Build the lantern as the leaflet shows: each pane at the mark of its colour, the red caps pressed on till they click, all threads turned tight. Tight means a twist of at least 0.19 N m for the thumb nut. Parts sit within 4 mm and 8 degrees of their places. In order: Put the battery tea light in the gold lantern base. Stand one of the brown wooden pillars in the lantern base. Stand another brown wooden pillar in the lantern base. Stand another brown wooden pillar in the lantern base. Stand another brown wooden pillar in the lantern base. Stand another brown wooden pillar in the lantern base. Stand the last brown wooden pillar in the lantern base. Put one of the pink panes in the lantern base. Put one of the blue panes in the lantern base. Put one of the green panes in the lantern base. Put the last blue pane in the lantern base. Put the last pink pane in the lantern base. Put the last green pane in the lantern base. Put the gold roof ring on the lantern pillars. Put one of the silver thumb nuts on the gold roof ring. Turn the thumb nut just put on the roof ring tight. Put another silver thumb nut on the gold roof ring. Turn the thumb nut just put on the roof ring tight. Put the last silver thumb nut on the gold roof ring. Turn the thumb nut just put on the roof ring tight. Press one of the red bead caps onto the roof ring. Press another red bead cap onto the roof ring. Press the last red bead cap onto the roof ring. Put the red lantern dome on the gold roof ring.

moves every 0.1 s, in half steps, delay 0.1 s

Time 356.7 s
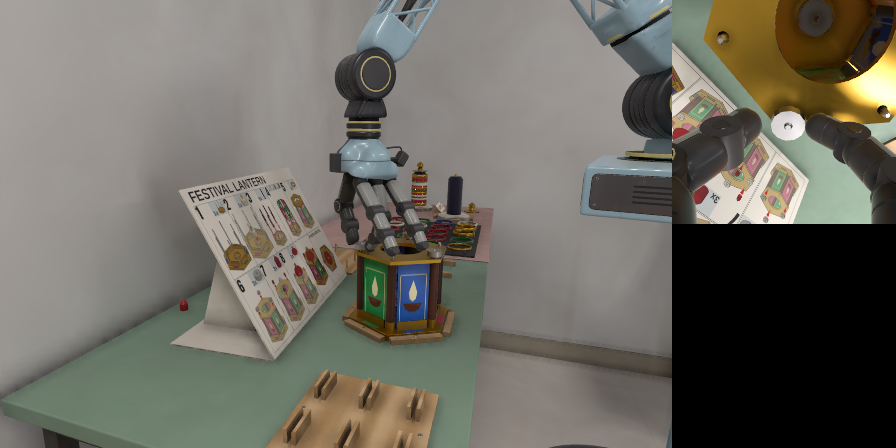C513 R513549440500600500567500426032t500471676i530625657m500526678r470625657e581389465

R502500501500392500500
R502500501501392498500
R500502500501400498500e494516546
R498502499498436499500
hold
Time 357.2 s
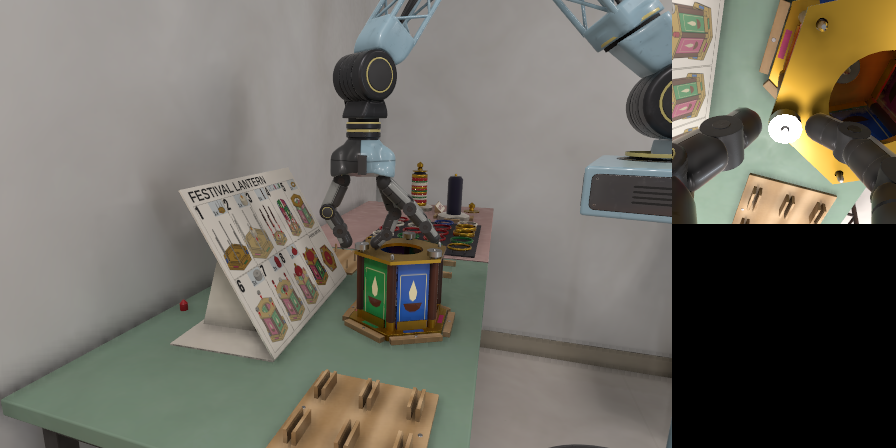C513 R513549440500600500600500502032t500471676i530625657m500526678r470625657e580393477

R500498500500498500500
hold
R500500500
R502500501
R501498498
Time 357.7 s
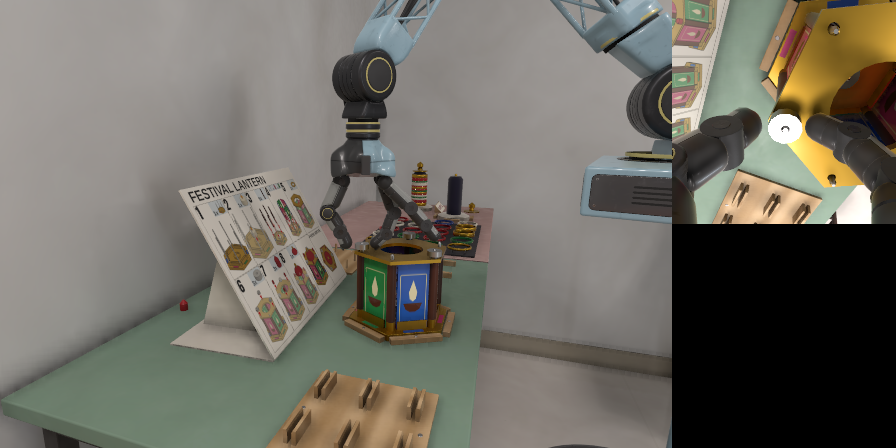C513 R513549440500600500600500503032t500471676i530625657m500526678r470625657e580393478

R502498496
hold
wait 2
R500500500500502500500t500503500m500497500
R500500500500504500500t500505500m500496500
R500500500500506500500
